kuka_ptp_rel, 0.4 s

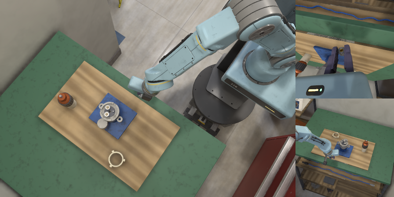R joints 40 35 4 111 -20 23 -50, 471 -327 59, 17 -19 -97, -30 92 -23, 16. Torso joints 517. Base. Camera 660 -175 975, -19 -14 -97, -59 81 0

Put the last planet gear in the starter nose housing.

PTP_REL {A1 -12.00, A2 -1.18, A3 -11.44, A4 0.26, A5 -10.95, A6 -2.28, A7 2.12}
GRIP(0.4)
